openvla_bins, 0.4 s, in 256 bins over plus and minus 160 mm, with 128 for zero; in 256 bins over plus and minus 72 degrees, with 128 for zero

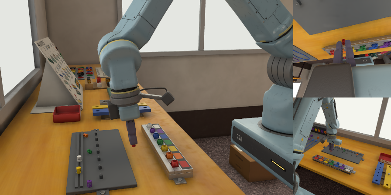R -32 94 671, 14 95 27, -20 -24 95, 8. Base. Camera 321, -1 -97 -24

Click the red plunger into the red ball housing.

180 134 101 129 129 122 0 128 128 128
